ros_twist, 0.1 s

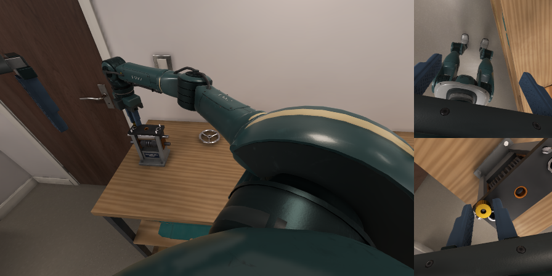R 629 -329 195, 0 -1 -100, -100 3 0, 28. L 351 -32 445, 0 0 -100, 0 -100 0, 110. Base. Head -54 41. Camera 79 -68 572, 44 -61 -66, -81 -58 0

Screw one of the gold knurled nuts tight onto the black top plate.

right_twist: {linear: {x: -0.003, y: 0.002, z: 0.004}, angular: {x: -0.01, y: 0.00, z: 2.21}}
right_gripper: {position: 0.028}
left_twist: {linear: {x: 0.000, y: 0.000, z: 0.000}, angular: {x: 0.00, y: 0.00, z: 0.00}}
left_gripper: {position: 0.110}
cmd_vel: {linear: {x: 0.000, y: 0.000}, angular: {z: 0.00}}
head: {pan: 0.00, tilt: 0.00}
